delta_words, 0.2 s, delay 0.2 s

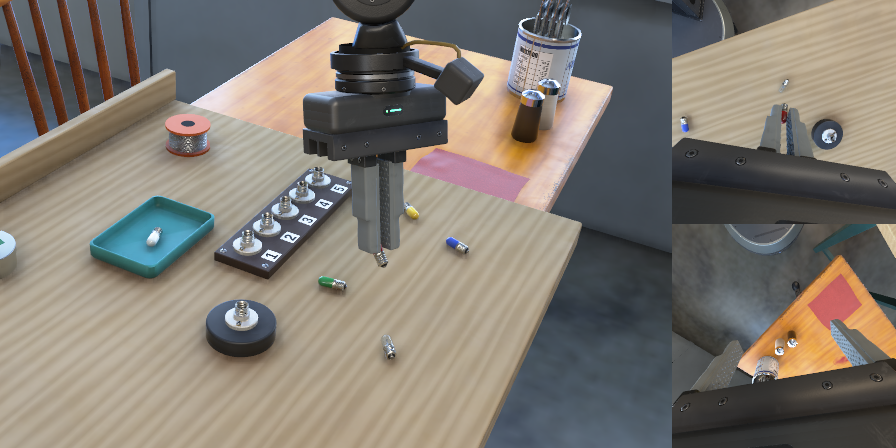R 425 239 1058, 0 100 0, -86 0 -50, 110. L 70 391 602, 12 95 -30, -85 -6 -52, 8. Camera 486, 5 54 84, 100 -9 0

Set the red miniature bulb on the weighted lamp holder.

R away 1 tipaway 0 L left 57 near 18 tipaway 23 ccw 2 tipleft 15 close 3
